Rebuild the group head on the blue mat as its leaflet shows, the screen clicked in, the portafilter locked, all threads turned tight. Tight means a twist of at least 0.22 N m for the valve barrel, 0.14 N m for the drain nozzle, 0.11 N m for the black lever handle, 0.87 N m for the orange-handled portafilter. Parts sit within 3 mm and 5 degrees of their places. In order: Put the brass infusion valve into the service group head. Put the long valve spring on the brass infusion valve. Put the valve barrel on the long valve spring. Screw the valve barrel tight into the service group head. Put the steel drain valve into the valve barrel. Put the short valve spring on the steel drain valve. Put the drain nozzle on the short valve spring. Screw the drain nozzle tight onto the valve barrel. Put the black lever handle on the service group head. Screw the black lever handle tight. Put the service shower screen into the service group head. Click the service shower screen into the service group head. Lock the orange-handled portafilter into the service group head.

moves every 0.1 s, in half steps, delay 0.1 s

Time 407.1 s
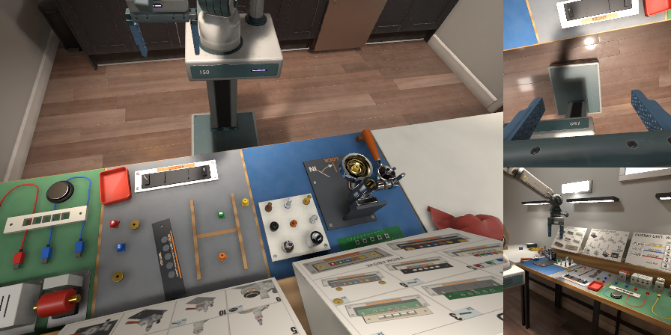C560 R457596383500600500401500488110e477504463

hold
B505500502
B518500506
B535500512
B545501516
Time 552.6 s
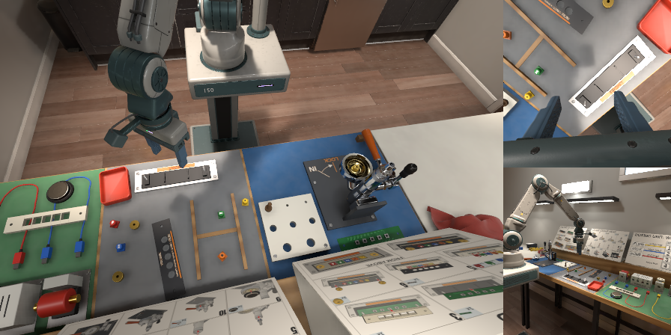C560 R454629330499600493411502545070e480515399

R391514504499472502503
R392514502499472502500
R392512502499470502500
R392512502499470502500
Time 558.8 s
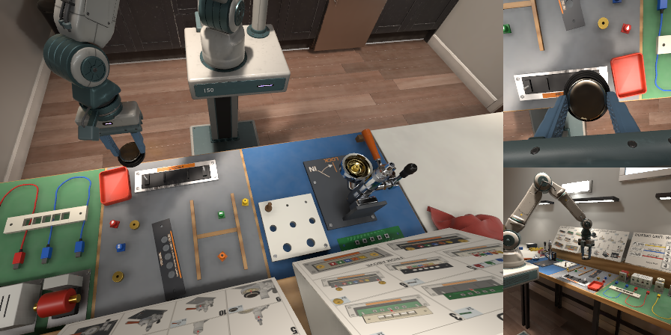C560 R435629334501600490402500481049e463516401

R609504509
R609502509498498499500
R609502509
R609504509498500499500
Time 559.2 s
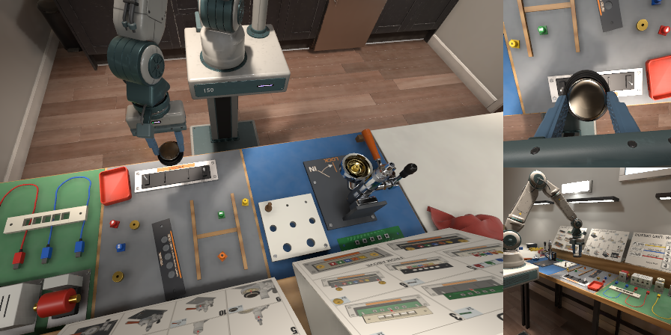C560 R458630336502599489402500480049e473513406

R609504509
R609504509497500500500
R609504509
R609504509
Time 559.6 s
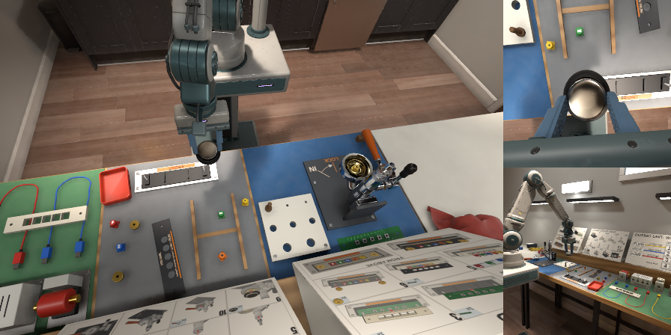C560 R481631338502599487402499481049e481511409

R607504508498500499500
R607504508
R609504509498498499500
R609502509498498499500
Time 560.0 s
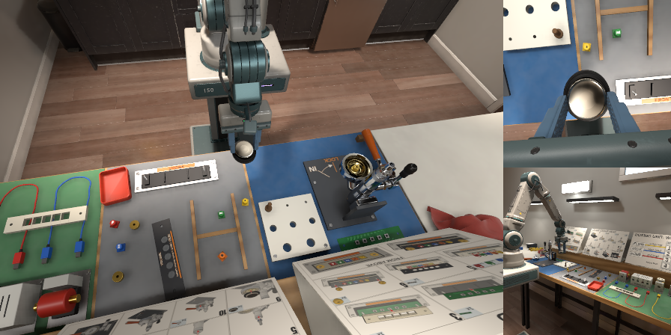C560 R504632340502599487402499481049e489511409

R607502508498500499500
R607504508498500499500
R610504508498500499500
R609504509497500500500
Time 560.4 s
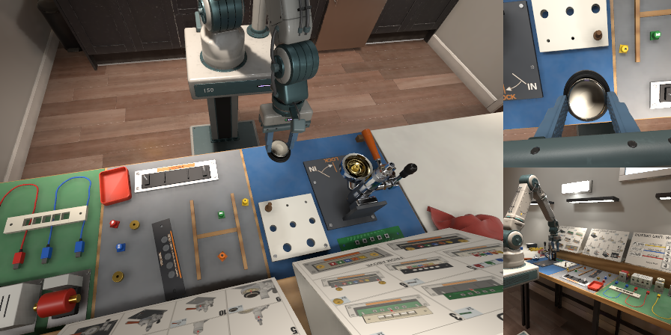C560 R527633342502599486402500480049e497513408

R609504509
R609504509497500497500
R608506503
R607508499498498499500e564526491
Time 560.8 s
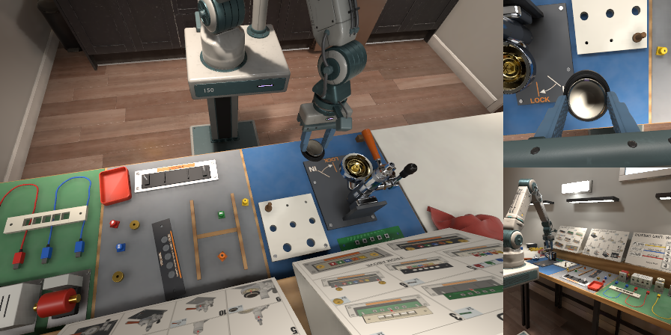C560 R551634344503599484402500481049e508516407

R609512491e568534486
R606516484e565542478
R596518478e558546473
R583520478498500499500e552544475
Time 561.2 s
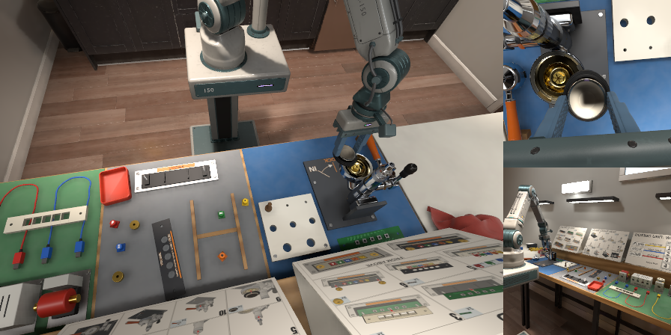C560 R573636342503599484402499480049e522523403

R557528484
R528532492
R507520498
R501506498
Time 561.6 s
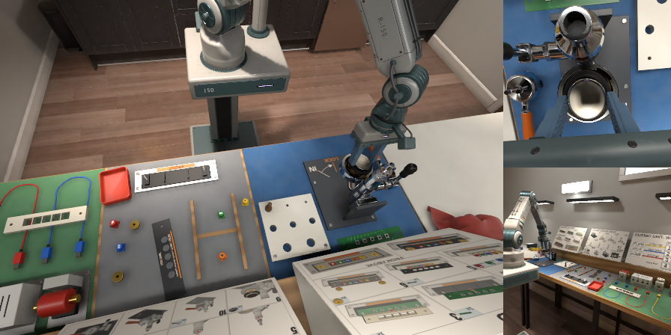C560 R583642339503599483402500480049e531531399

hold
hold
R497500500
R496502499
R496504499
